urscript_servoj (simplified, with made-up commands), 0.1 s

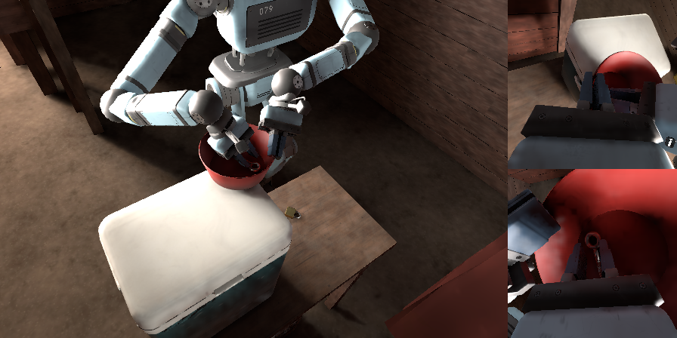R joints 29 57 -12 109 -102 84 20, 583 -429 477, 41 40 -82, 21 -92 -34, 24. L joints 81 -23 -81 56 -141 50 63, 633 -382 516, 60 -58 -55, -54 -80 25, 5. Torso joints 540. Camera 1025 -732 1089, -51 37 -78, 55 83 4
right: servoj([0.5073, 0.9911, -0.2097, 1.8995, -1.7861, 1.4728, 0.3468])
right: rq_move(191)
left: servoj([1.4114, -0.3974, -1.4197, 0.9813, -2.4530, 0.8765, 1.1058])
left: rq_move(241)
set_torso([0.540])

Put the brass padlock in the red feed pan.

right: servoj([0.5249, 1.0080, -0.1760, 1.9133, -1.7539, 1.5156, 0.3584])
left: servoj([1.4116, -0.3972, -1.4196, 0.9821, -2.4541, 0.8766, 1.1069])
left: rq_move(255)
